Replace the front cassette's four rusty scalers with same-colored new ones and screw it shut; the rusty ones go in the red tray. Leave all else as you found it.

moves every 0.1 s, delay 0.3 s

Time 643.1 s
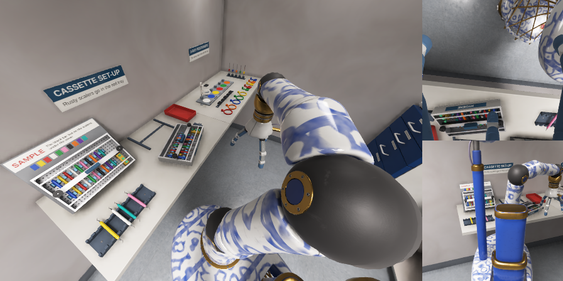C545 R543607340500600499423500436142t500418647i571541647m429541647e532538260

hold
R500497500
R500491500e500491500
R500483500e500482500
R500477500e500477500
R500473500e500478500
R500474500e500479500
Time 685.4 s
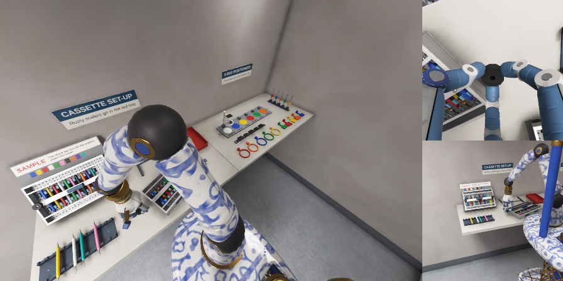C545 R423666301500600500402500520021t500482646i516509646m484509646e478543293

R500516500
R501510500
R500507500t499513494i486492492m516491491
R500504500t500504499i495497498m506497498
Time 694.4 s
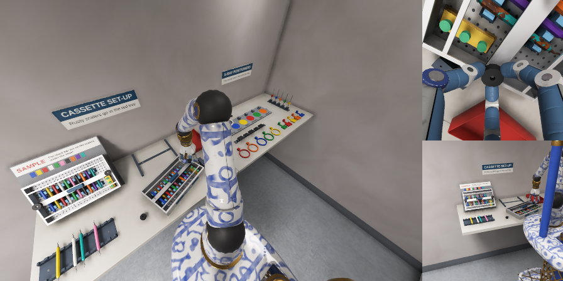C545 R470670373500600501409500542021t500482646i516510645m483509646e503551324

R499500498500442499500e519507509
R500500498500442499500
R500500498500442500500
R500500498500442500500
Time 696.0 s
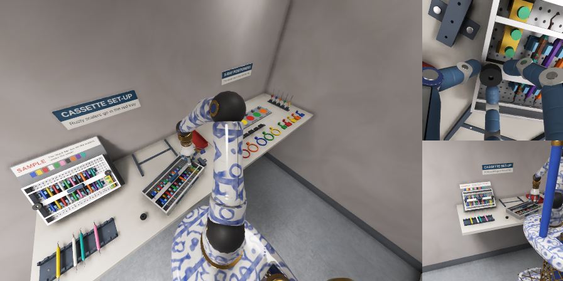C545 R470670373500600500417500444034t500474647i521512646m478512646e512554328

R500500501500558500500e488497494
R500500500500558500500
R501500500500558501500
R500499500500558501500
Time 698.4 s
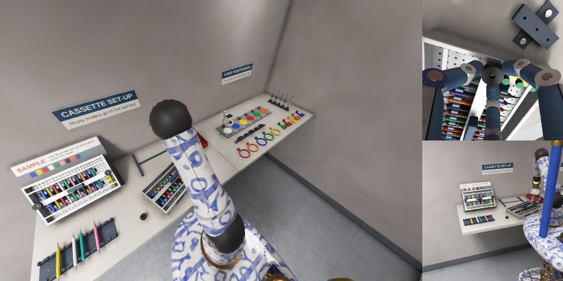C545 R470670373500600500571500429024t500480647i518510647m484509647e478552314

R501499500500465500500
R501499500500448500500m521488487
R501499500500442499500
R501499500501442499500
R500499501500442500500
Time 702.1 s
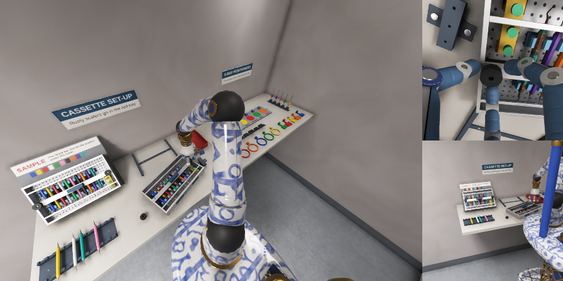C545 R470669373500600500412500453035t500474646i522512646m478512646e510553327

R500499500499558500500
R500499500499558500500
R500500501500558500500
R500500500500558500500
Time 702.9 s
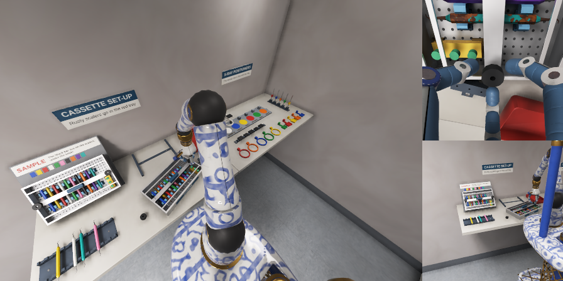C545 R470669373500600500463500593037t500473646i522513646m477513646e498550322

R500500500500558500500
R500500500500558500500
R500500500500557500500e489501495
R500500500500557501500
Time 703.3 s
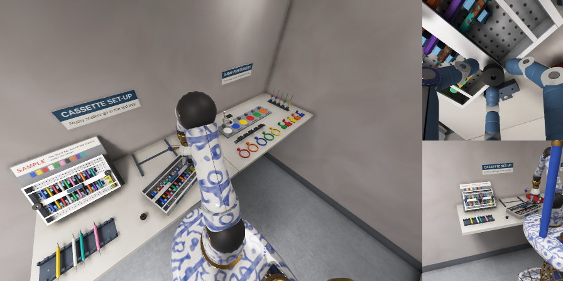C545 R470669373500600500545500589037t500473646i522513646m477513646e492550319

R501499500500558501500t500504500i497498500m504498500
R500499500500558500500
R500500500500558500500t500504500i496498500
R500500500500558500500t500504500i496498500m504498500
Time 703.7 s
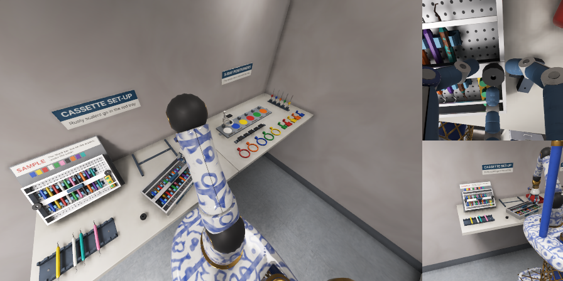C545 R470669373500600500597500526037t500473646i522513646m477513646e487550317

R500500500500546500500t500504500m504498500
R500500500500523500500t500504500i496498500m504498500
Rt500499500i500501500m504498500
Rt500503499i495498498m504497498
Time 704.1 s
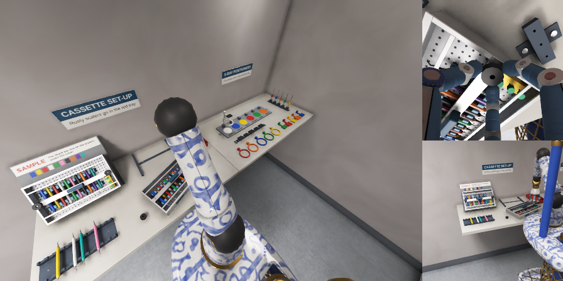C545 R470669373500600500583500445028t500478646i519511646m481511646e480551314

Rt500510496i488493494m512492494
R500500500500487500500t500513494i485491492m514491491
R500499500500465500500m514492492
R500499500500448500500t500511495
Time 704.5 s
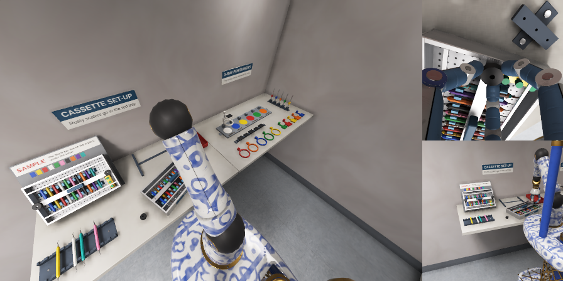C545 R470669373500600500570500429025t500479647i518510646m483510647e478552313

R500499500500442499500t500512495i485491492m515492492
R500499500500442499500t500513494i483490491m517491491
R500499500500442500500t500515493i481489489m519490489
R500499500500442500500t500516492i481488488m520489488
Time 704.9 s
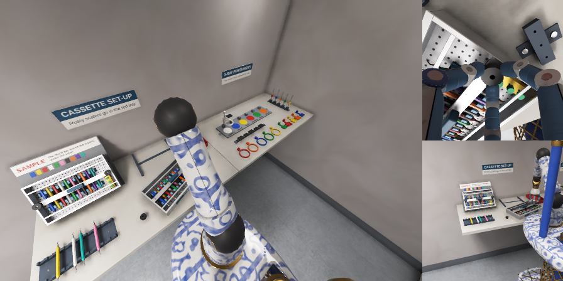C545 R470669373500600500594500465022t500481646i516510646m484509646e482551315

R499499500500441500500
R499499500500441500500i481487488e518499508
R499499500500442500500
R499499500500442500500
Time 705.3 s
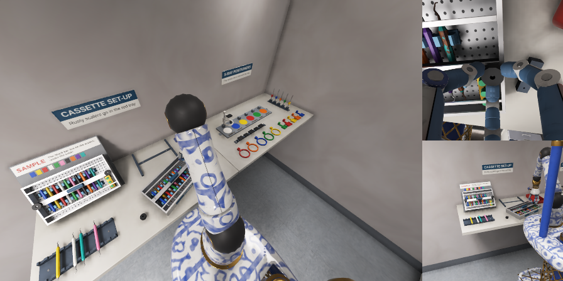C545 R470669373500600500588500547022t500481646i516510646m484509646e487550317

R499499500500442500500
R499499499500442500500
R499499499500442500500
R499500499500442500500
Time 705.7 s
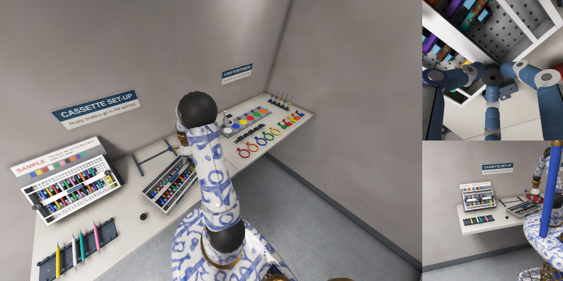C545 R470669373500600500523500597021t500482646i516510646m484509646e494550320

R499500499500442500500
R499499499500441499500
R499499498500441499500i483487489
R499500498500442500500
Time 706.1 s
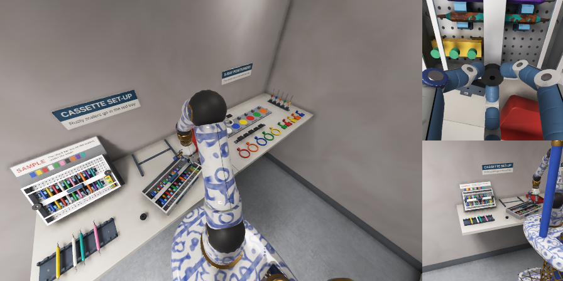C545 R469669373500600500443499582021t500481646i515510646m483509646e500551322

R500500498500442500500
R500500498500442500500e519505508
R500500498500442500500
R500500498500442500500i483487489m521491487
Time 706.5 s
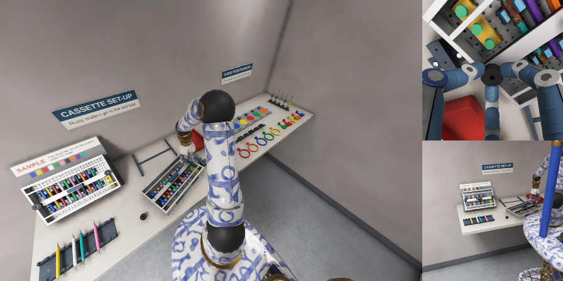C545 R469669373500600500401500511021t500481646i515509646m483509646e505552325

R500500498500441499500
R500500498500441499500
R500500498500442500500
R501500498500455500500t500508496i491494495m510495495
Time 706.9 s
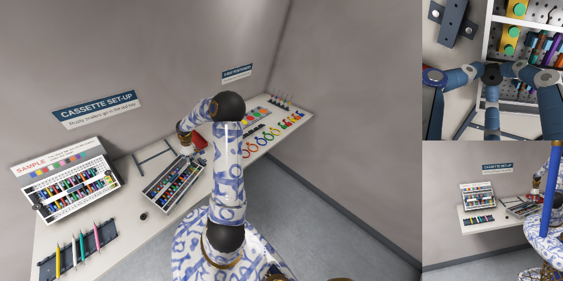C545 R470669373499600501425500433021t500481646i516509646m484508646e513554328

Rt500501500i499500500m499500500
R500500498499508500500t500499500i500501500
R500500499499535500500t500499500i501501500m499501500
R500500500499552500500t500499500i501501500m499501500
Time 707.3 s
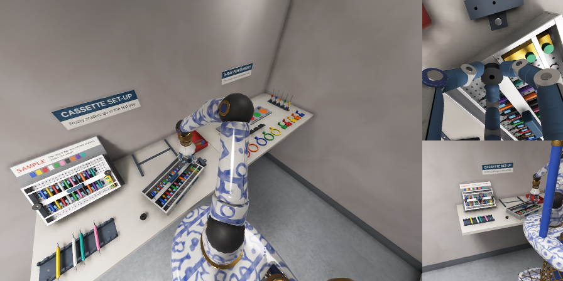C545 R470669373500600501494501400022t500480646i517508646m484509645e519557331

R500500500500558500500t500498500i502502500m498501500e486493493
R500500500500559500500t500496499i505503500m495503500
R500500500500559500500i504503500m495503500
R500499500500558500500t500498500i503503500
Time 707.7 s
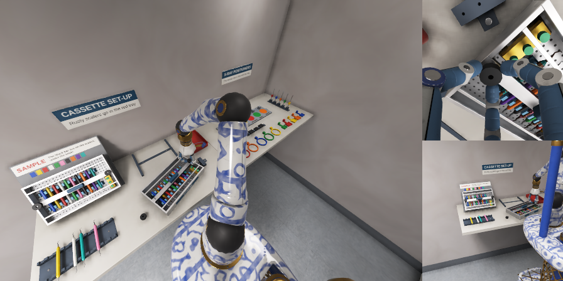C545 R470669373500600500458500409027t500477647i518509646m482510646e516555330

R500499500500558501500m498501501
R500500500500558501500i501501501
R500500500500558500500
R500500500499558500500
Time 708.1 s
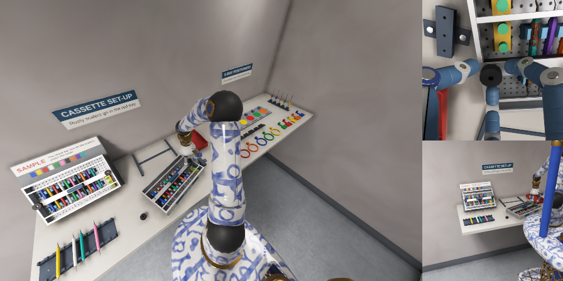C545 R470669373500600500404500472036t500473646i522512646m477513646e509553326

R500500501499558500500
R501500501500558500500
R500499500500558500500
R500499499500558501500
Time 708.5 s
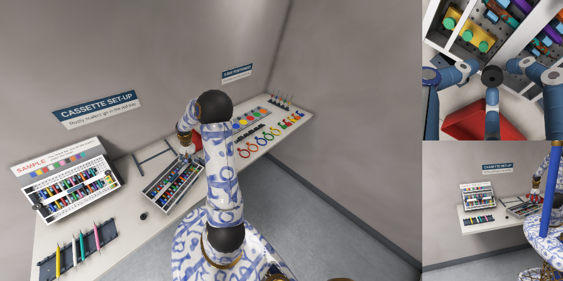C545 R470669373500600500415500553038t500473646i523513647m476513647e503551323

R500500500500558500500
R500500500500558500500
R500500500500558500500e489500495
R501500500500557500500
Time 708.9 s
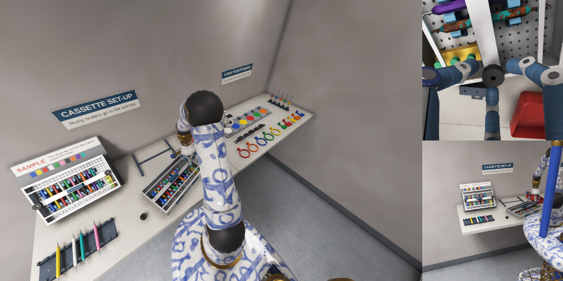C545 R470669373499600500484500599038t500473646i523513647m476513647e496550321

R501500500500558500500
R499500500500558501500
R500500500500558501500
R501500500500558500500t500504500i495497500m505498500
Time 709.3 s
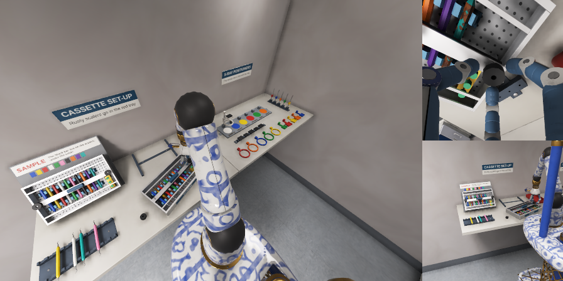C545 R470669373500600500563500578038t500473646i523513647m476513647e491550318

R500499500500558500500
R499499500500557500500t500505501i495497500m505497500
R500500500500558500500t500505500i495497499m505497499
R500500500500545500500t500505500i495497500m505497500
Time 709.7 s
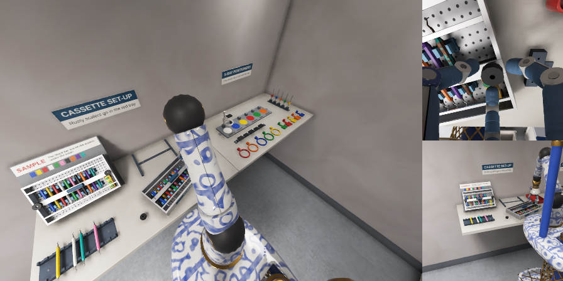C545 R470669373499600500600501504036t500474646i522513647m477513647e485551316

R500500500500523500500t500501500i499500500m505497500
Rt500505498i493497497m505497498
Rt500511495i485493492m512493493
Rt500514493i483491490m515491490
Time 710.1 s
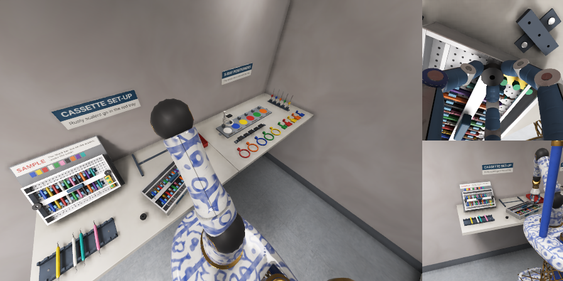C545 R470669373500600500575500433025t500479647i518510647m483510647e479552313

Rt500513494m514491491
R500499500500496500500
R500499500500477500500t500512495i484492492
R500499499500455500500
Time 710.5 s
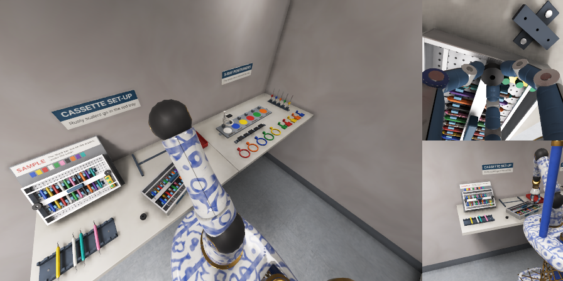C545 R470669373500600500571500429022t500481646i517509647m484509646e478552313

R500499499500444500500t500513494i484490491m515491491e518495506
R500499499500442499500t500514493i482489489m518491490
R500499499500442499500t500516492i480488488m519490489
R500499499500442500500t500517492i479487487m520489488
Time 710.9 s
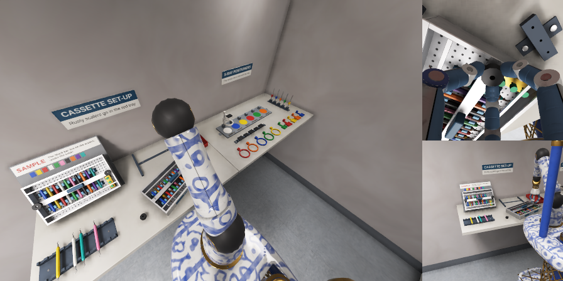C545 R470669373500600500589500455022t500481646i516510646m484509646e480551314

R500499499500441500500t500516492
R500499499500441500500
R500499499500442500500
R500499499500442500500
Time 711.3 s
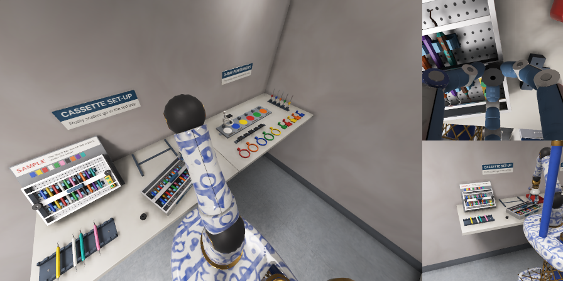C545 R470669373500600500593500537021t500482646i516510646m484509646e487550317

R500499498500442500500
R500499498500442499500
R500499498500441499500
R500499498500441500500e518502508
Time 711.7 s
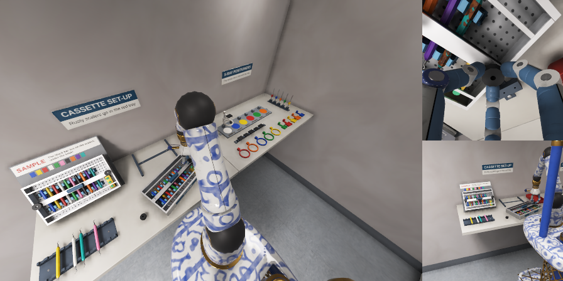C545 R470669373500600501534500594021t500482646i516510646m484509646e493550319

R500500499499442500500t500515493m522488487
R501500499500442499500
R500499498500442499500
R500499498500442500500
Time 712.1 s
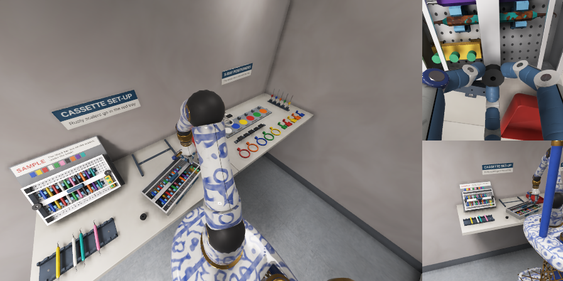C545 R470669373500600501451499587021t500482646i515510646m483509646e499550321

R501500499499441500500
R500500499500442500500
R500500498500442500500i481485487m523490486
R500500498500442500500
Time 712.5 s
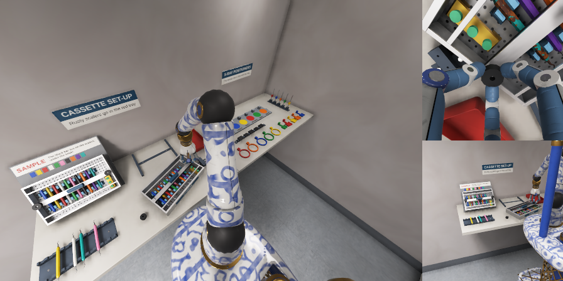C545 R470669373500600501402500522021t500482646i515510646m483509646e505551324

R500500499500441499500
R500500498500441499500e520509509
R500500498500442500500
R501500499500446500500t500513494i485490491m517493491
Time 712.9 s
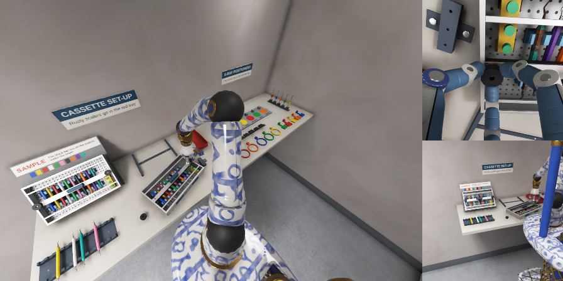C545 R470669373499600500419500442021t500481646i515509646m483509646e512553327

R501500499500466500500t500505498i494497498m506497498
R500500499500492500500t500499500i500501500m499500500
R500500498499523500500t500499500i501501500m499501500
R500500499499546501500t500499500i501501500m499501500
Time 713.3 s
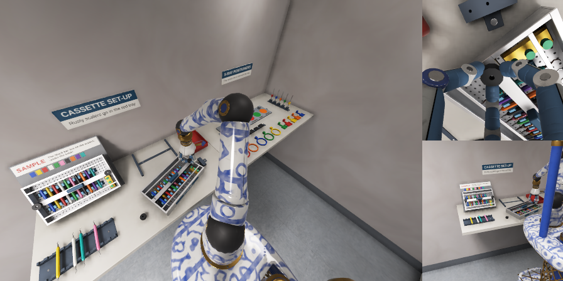C545 R470669373500600501488501401021t500481647i516508646m484509646e519557331

R500500499500557501500t500499500i502501500m498501500
R500500499500558500500t500496500i505503500m495503500
R500500500499558500500t500495499i505503500m494503500
R500499501499558500500i504503500m496503500
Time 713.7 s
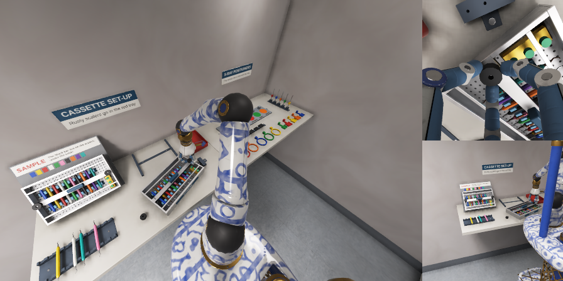C545 R470669373500600500467500406026t500478647i518509647m482510646e518556330

R501499500500558500500t500499500m498501500
R500499500500558500500
R500500500500558500500
R500500501500558500500
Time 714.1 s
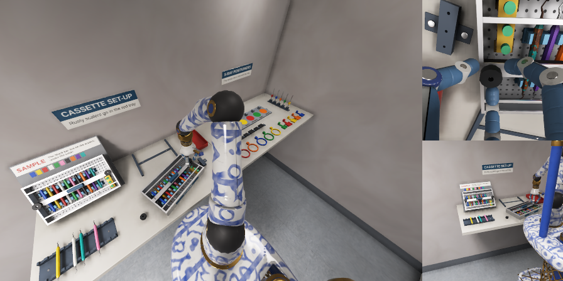C545 R470669373500600500407500462037t500473646i522512647m477513646e510553326

R500500500500558500500
R500499500500558501500e489498495
R500499500500558501500
R501500500499558500500
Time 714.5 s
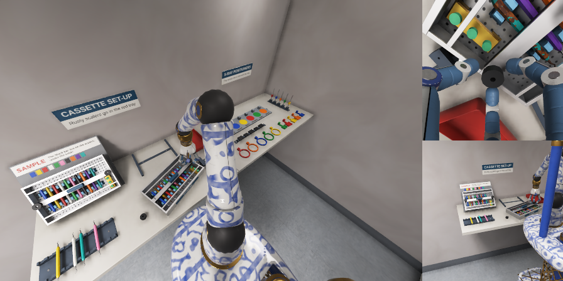C545 R470669373500600500410500544038t500473647i523513647m476513646e503551323

R500500500499558500500
R500500500500558500500
R500499500500558500500
R500499500500557500500
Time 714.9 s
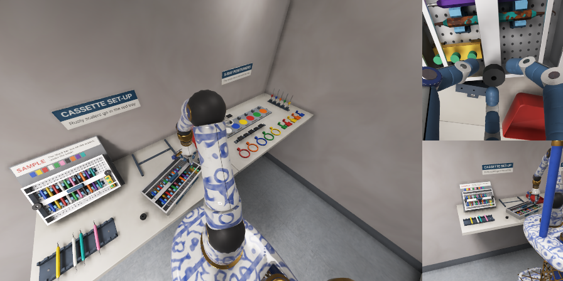C545 R470669373500600500474500596038t500473647i523513647m476513646e498550321

R500500500500557500500
R500500500500558501500
R500500500500558501500
R501500500500558500500t500503500i498499500m502499500
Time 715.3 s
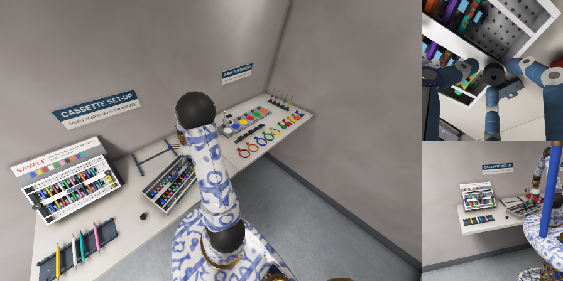C545 R470669373500600500554500584038t500473647i523513647m476513646e491550318

R500500500500558500500t500506500i496498500m504498500e488501495
R500499500500558500500
R500499500500558500500t500506500i496498500m504498500
R500500500500554500500t500501500i496497500m504498500
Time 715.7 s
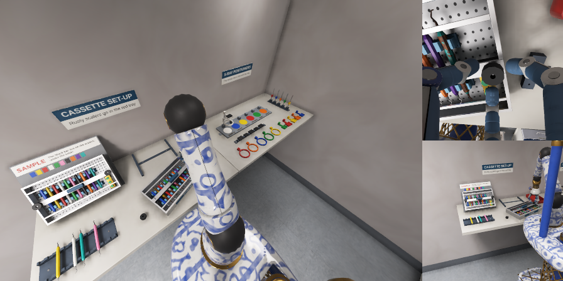C545 R470669373499600500599501515037t500474647i523513647m477513646e485550316

R500500500500534500500i496497500m504498500
R501500500500513500500i499500500m504498500
Rm504498500
Rt500506498i494497498m505498498
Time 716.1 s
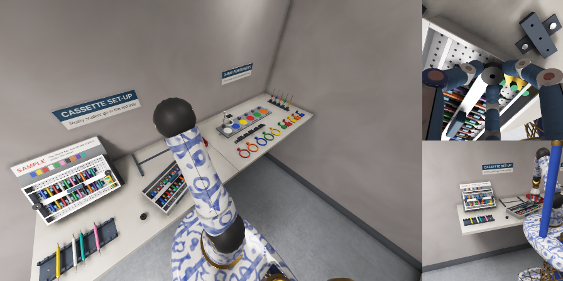C545 R470669373499600500578500438027t500479647i519511647m481511646e480551314

R500500500500496500500t500512495i487493494m510494494
R500500500500477500500t500515494i483490491m514492492
R501500500500455499500m514492492
R500499500500444499500t500514494m515492492
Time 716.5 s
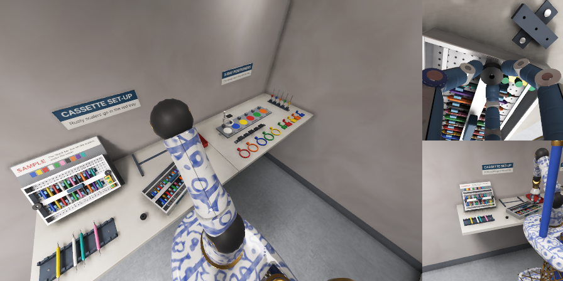C545 R470669373499600500571500429025t500479647i518510647m484509647e479551313

R500499500500441500500t500515493i483488490m518491490
R500499500500441500500t500517492i480487488m519490489
R500499500500442500500t500517491i479486487m520489488
R500499500500442500500
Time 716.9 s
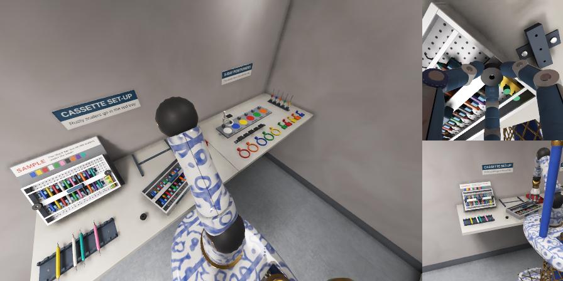C545 R470669373500600500597500475022t500480647i516510646m484509646e482551315

R500499500500442500500
R500499500500442500500
R500499500500441500500e517500507
R499499500500441500500
